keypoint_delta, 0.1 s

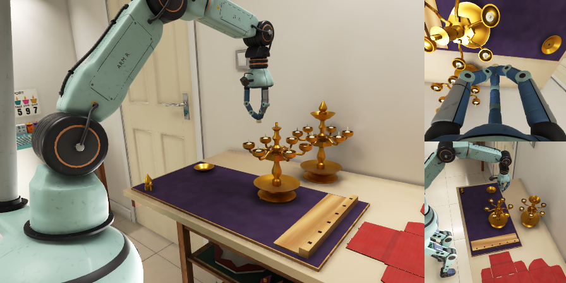R 147 162 947, 0 100 1, -39 -1 92, 0, tips 0 -7 146, 8 4 147, -7 3 146. Base. Camera 418, -1 25 97, 100 6 0

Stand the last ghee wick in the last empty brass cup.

R541483457500500499500500499t500508496i490493493m510496495 B500500500
